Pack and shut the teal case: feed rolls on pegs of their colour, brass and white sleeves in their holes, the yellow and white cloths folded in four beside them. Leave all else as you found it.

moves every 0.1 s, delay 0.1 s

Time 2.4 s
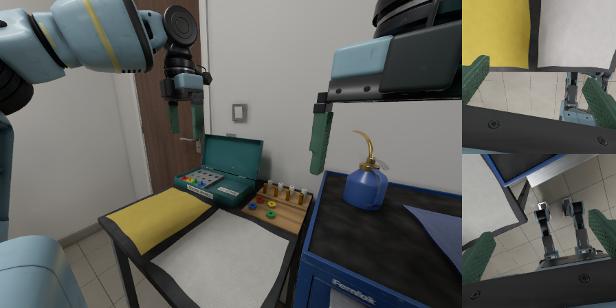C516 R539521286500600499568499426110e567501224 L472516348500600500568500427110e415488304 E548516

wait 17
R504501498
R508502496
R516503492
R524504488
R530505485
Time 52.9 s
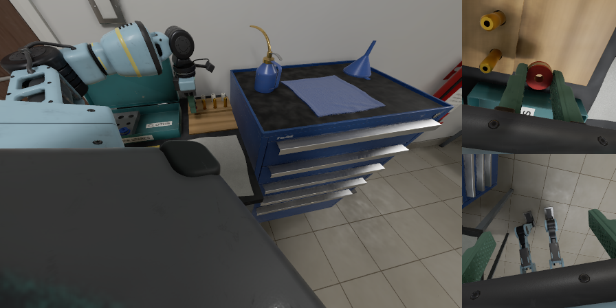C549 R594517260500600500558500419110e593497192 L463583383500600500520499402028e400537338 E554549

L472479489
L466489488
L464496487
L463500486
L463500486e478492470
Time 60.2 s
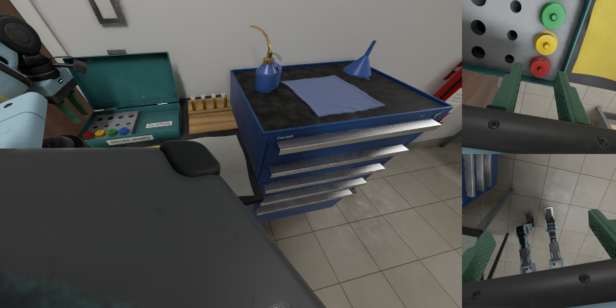C549 R594517260500600500558500419110e593498192 L384575357500600500520500402037e370549286 E554549

L534499519e502471516
L535501519e504472518
L535501518500500499500e507478524
L535500518
L534500519e509489527
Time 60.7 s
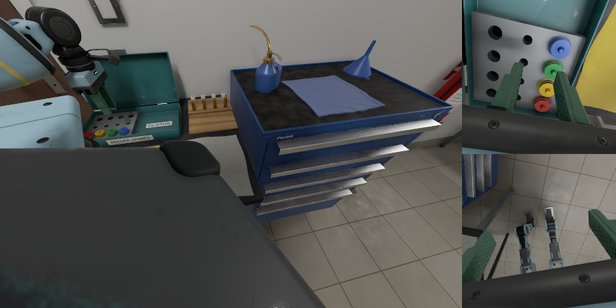C549 R594517260500600500558500419110e593497192 L401575366500600500520500402037e372537294 E554549

L534500519e511485527
L534501518
L535501518
L535500519
L534500519
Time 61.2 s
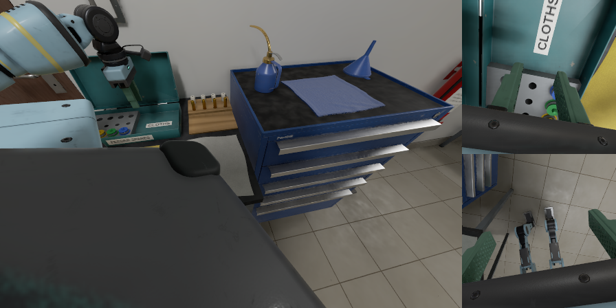C549 R594517260500600500558500419110e593497192 L420575376500600500520500402037e378532309 E554549

L534500518
L535501518e519507530
L535501519e521509530
L535500519
L534500519
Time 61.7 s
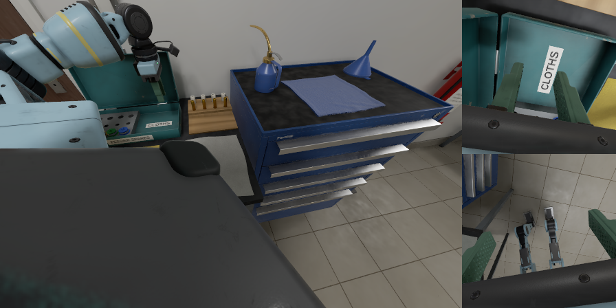C549 R594517260500600500558500419110e593497192 L439575386500600500520500402037e388534326 E554549

L534500519
L534501518
L531501517
L527501514
L519500510
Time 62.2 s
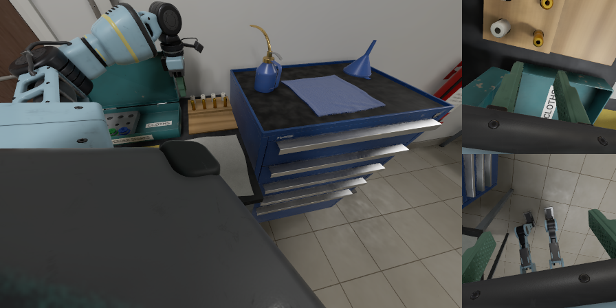C549 R594517260500600500558500419110e593497192 L456576395500600500520500402037e403538340 E554549

L511500506
L505500503
hold
hold
hold
L500502500
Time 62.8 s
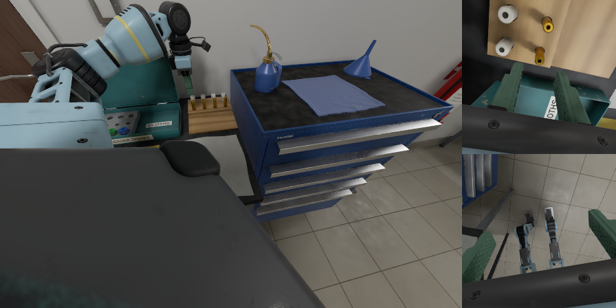C549 R594517260500600500558500419110e593497192 L461576398500600500520500402037e408540344 E554549

L500505500
L500510500
L500515500499501500500
L500519499
L499520499
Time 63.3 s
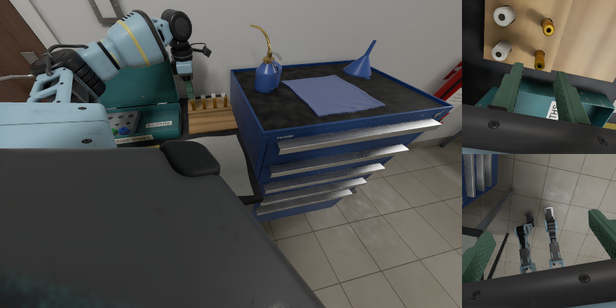C549 R594517260500600500558500419110e593497192 L461581398500600500519500402037e407540344 E554549

L499519500
L500517500
L501511500
L500507500
hold
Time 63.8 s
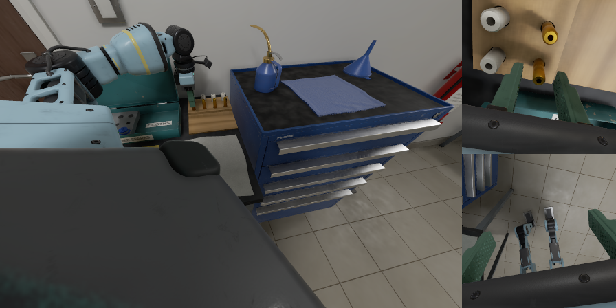C549 R594517260500600500558500419110e593497192 L461589398500600500519500402037e406540343 E554549

hold
hold
L501500500500500500496
hold
L500500500500500500496
hold
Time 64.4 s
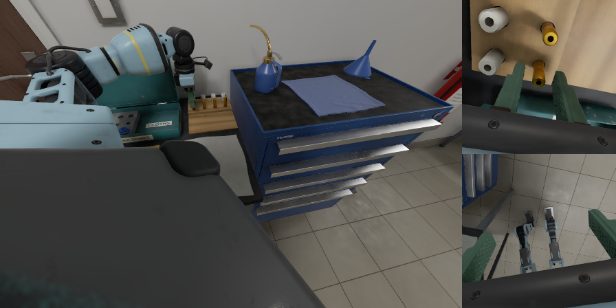C549 R594517260500600500558500419110e593497192 L461590398500600500519500402030e406540343 E554549

L500500500500500500496
hold
L500500500500500500496
hold
L500500500500500500496
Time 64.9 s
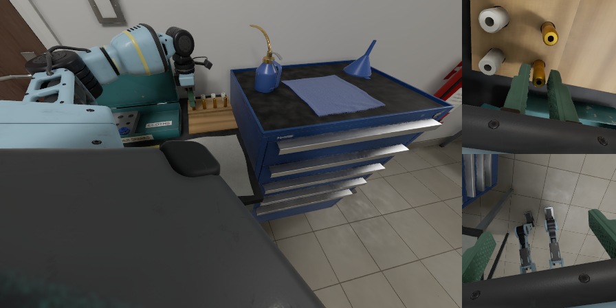C549 R594517260500600500558500419110e593497192 L461590398500600500519500402022e406540343 E554549

hold
L500500500500500500496
hold
L500500500500500500496
hold
L500500500500500500496
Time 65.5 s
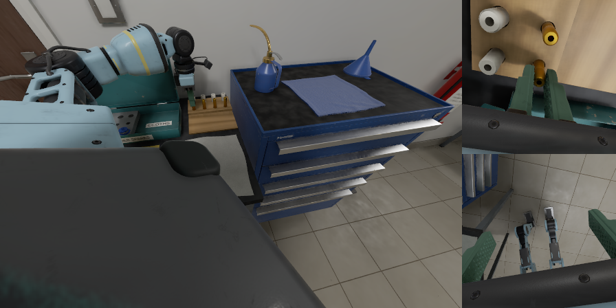C549 R594517260500600500558500419110e593497192 L461590398500600500519500402013e406540343 E554549

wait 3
L500496500
L500490500
L500481500
L500474499
L499468495
L499467489501499500500
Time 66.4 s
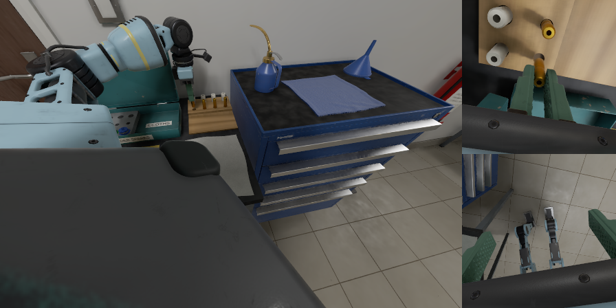C549 R594517260500600500558500419110e593497192 L461582397500600500519500402013e407540343 E554549

L498475478
L496485468
L490493465499500500500e476495482
L482498467
L474500475
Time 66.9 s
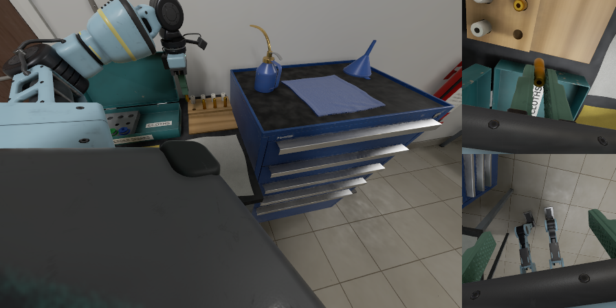C549 R594517260500600500558500419110e593497192 L458571383500600501520501402013e397537336 E554549

L467501483
L463501490
L461501492
L462501493
L462501493
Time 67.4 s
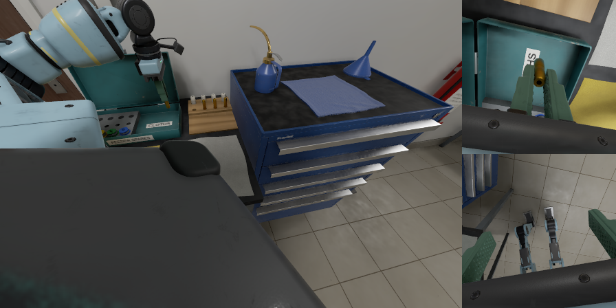C549 R594517260500600500558500419110e593498192 L439572376500600500520500402013e384533321 E554549

L462501494e484500474
L462501494e486494473
L461500494e488489473
L461500493e489490473
L462501493e491496477
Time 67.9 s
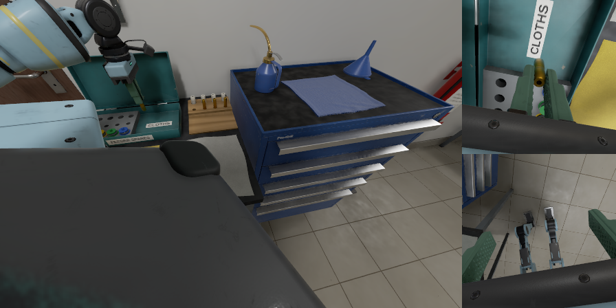C549 R594517260500600500558500419110e593497192 L418572372500600500520500402013e377529306 E554549

L462501494e492500479
L462500494
L461500493
L462501493
L462501494
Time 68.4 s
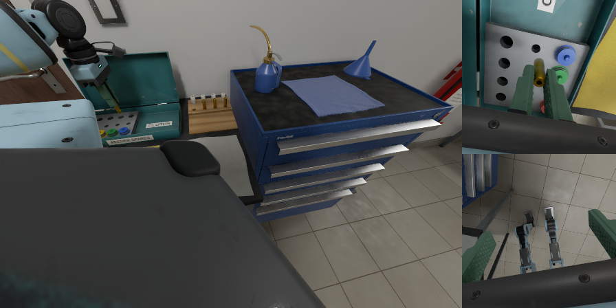C549 R594517260500600500558500419110e593498192 L399572369501600500520500402013e374529297 E554549

L462500494
L462500494
L465501494
L471501495e498504492
L479500497e499503495
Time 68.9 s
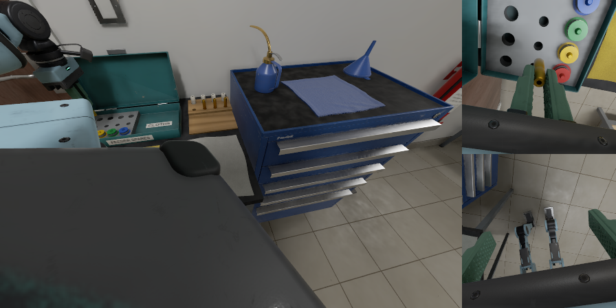C549 R594517260500600500558500419110e593498192 L378573365501600500520500402013e372530288 E554549

L487500498e499502497
L494500499500500501500
hold
hold
hold
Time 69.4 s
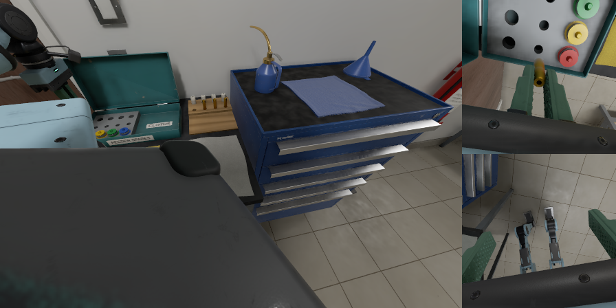C549 R594518260500600500558500419110e593498192 L373573364500600500520500402013e371531288 E554549

hold
L501501500
L501502500
L500504500
L500505500
L500505500
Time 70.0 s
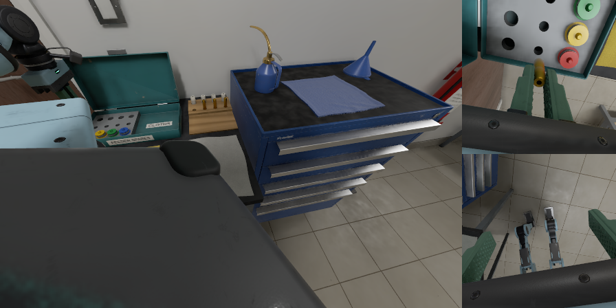C549 R594517260500600500558500419110e593498192 L373575364500600500520500402013e371531288 E554549

L500505500
L500506500
L500506500
L501506500
L501506500
